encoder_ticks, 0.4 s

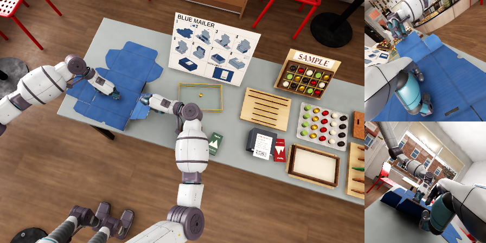R joints 48 36 -29 78 116 -67 -80, 717 -158 898, 10 60 -79, 12 78 61, 8, tips 24 38 133, 26 78 136, 9 54 93. L joints 65 27 -55 71 87 -72 -69, 739 77 802, 0 -3 -100, 7 100 -2, 25, tips 24 -26 133, 25 -90 135, 8 -55 93. Torso joints 519. Base. Camera 377 -411 1936, 29 6 -96, 29 -96 2
2595,2459,1715,2939,3363,1281,1140,8,24,38,133,26,78,136,9,54,93,2792,2361,1427,2852,3039,1229,1268,25,24,-26,133,25,-90,135,8,-55,93,519,0,0,2048

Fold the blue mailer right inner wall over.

2598,2458,1714,2936,3363,1280,1140,2,24,41,133,27,71,135,9,54,93,2789,2357,1424,2844,3035,1234,1265,33,24,-23,135,23,-97,139,8,-55,93,518,0,0,2048
